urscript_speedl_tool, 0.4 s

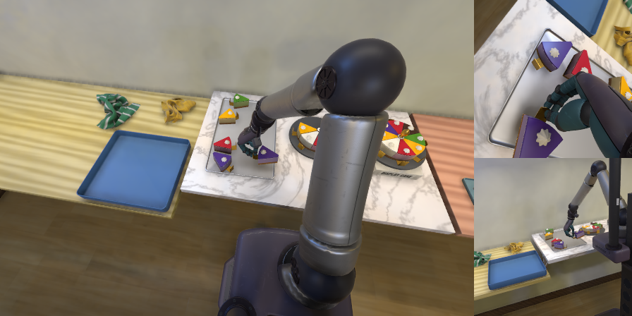R 66 666 444, 36 93 -9, -90 37 24, 0, tips 15 41 124, 23 53 125, 6 53 125, -10 40 58, -22 41 53. Base. Camera 740, 0 85 53, 100 0 0

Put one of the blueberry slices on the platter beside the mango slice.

speedl(in_tool([-0.194, -0.119, -0.018, -0.01, 0.16, 0.42]), a=5)
rq_move(255)
set_thumb([-0.002, 0.000, 0.002])
set_index([0.000, 0.000, 0.000])
set_middle([0.000, 0.000, 0.000])
set_ring([0.000, 0.002, -0.004])
set_little([-0.001, 0.002, -0.004])
set_base([0.000, 0.000, 0.000])
